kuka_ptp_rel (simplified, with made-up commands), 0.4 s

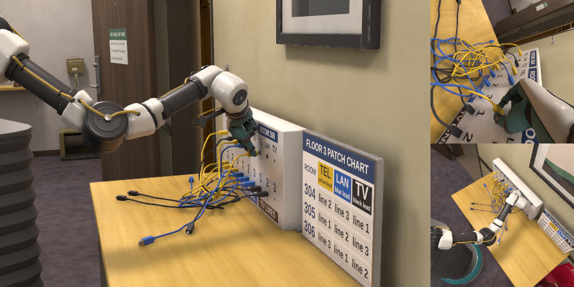R joints 32 39 77 61 -73 -79, 587 -462 171, 45 -25 -86, 49 87 0, 3, tips 17 34 124, 16 59 125, 6 45 63, -10 43 56, -22 42 51. Torso joints 444. Base. Camera -567 -1503 496, 69 70 -19, 71 -70 -2

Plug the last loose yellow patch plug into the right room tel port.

PTP_REL {A1 1.43, A2 -0.40, A3 -1.96, A4 -0.12, A5 -0.65, A6 -1.84}
GRIP(0.0)
SET_thumb({thumb_x 0.5, thumb_y 10.6, thumb_z -4.8})
SET_index({index_x 1.2, index_y -11.0, index_z -6.0})
